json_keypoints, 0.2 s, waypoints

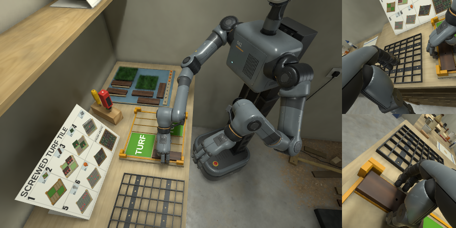R 620 172 901, -1 1 -100, 48 88 0, 55, tips 17 11 124, 27 82 125, 6 83 124, -13 41 62. L 495 322 1093, 0 0 -100, -100 0 0, 96, tips 17 13 122, 29 -106 123, 6 -107 125, -18 -107 121. Base. Camera 753 559 1726, -24 -59 -77, -93 38 0
{"right": {"points": [621.0, 170.7, 1020.6, 601.6, 139.3, 900.5, 637.5, 204.8, 900.8], "thumb": [16.6, 11.3, 123.5], "index": [26.8, 82.3, 124.9], "middle": [5.6, 82.8, 124.3], "ring": [-13.2, 40.8, 62.3]}, "left": {"points": [494.8, 321.7, 1213.5, 436.8, 321.7, 1093.5, 552.8, 321.6, 1093.5], "thumb": [16.8, 12.6, 122.0], "index": [29.1, -106.0, 123.5], "middle": [5.6, -106.9, 124.6], "ring": [-18.0, -107.0, 121.0]}, "base": [0.0, 0.0, 0.000]}

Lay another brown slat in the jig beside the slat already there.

{"right": {"points": [621.2, 170.6, 1021.0, 601.6, 138.9, 900.8, 637.9, 204.9, 901.1], "thumb": [16.8, 11.2, 123.5], "index": [26.5, 82.9, 124.9], "middle": [5.6, 83.4, 125.1], "ring": [-13.3, 40.1, 65.8]}, "left": {"points": [494.8, 321.7, 1213.4, 436.8, 321.7, 1093.4, 552.8, 321.6, 1093.4]}}
